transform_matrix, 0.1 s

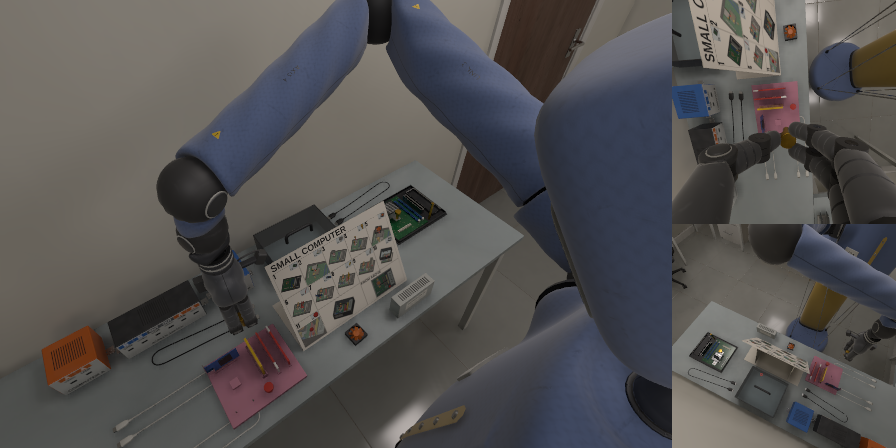R 564 117 381, 1 0 -100, -97 23 0, 8, tips 0 -15 177, 15 15 178, -15 17 178. Base. Camera 135 196 1065, 52 -42 -74, -65 -76 -3
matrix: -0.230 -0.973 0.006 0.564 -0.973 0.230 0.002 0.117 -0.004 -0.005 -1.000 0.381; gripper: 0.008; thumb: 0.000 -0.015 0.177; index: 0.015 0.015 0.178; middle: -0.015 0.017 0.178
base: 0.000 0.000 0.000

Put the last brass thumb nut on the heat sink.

matrix: -0.138 -0.990 -0.003 0.581 -0.990 0.138 0.000 0.065 0.001 0.003 -1.000 0.387; gripper: 0.000; thumb: 0.000 -0.005 0.172; index: 0.015 0.007 0.175; middle: -0.015 0.007 0.174
